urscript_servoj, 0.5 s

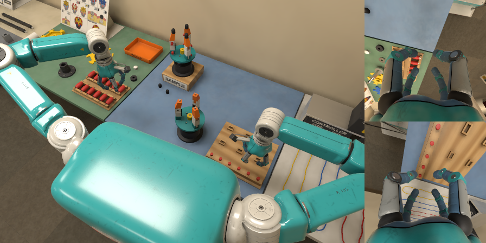R joints 78 72 -68 138 95 -86 114, 311 -235 166, 0 1 -100, 85 -52 0, 46, tips 0 -30 123, 30 0 123, 0 29 123, -29 0 123. L joints 98 96 -91 121 -73 83 -84, 367 387 225, 0 0 -100, -60 -80 0, 44, tips 0 29 123, 29 0 123, 0 -29 123, -29 0 123. Torso joints 435. Base. Camera -127 -173 932, 51 25 -82, 42 -91 -2
servoj([1.3560, 1.2643, -1.1793, 2.4145, 1.6620, -1.4950, 1.9910]) # right
rq_move(163) # right
set_thumb([0.000, -0.030, 0.123]) # right
set_index([0.030, 0.000, 0.123]) # right
set_middle([0.000, 0.029, 0.123]) # right
set_ring([-0.029, 0.000, 0.123]) # right
servoj([1.7133, 1.6805, -1.5805, 2.1157, -1.2808, 1.4437, -1.4716]) # left
rq_move(165) # left
set_thumb([0.000, 0.029, 0.123]) # left
set_index([0.029, 0.000, 0.123]) # left
set_middle([0.000, -0.029, 0.123]) # left
set_ring([-0.029, 0.000, 0.123]) # left
set_torso([0.435])
set_base([0.000, 0.000, 0.0000])

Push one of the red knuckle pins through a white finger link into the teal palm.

servoj([1.1394, 1.2439, -1.3054, 2.4064, 1.3549, -1.3853, 2.0645]) # right
set_thumb([0.000, -0.029, 0.123]) # right
servoj([1.7133, 1.6812, -1.5804, 2.1168, -1.2817, 1.4436, -1.4713]) # left
set_base([0.000, 0.000, -0.0005])
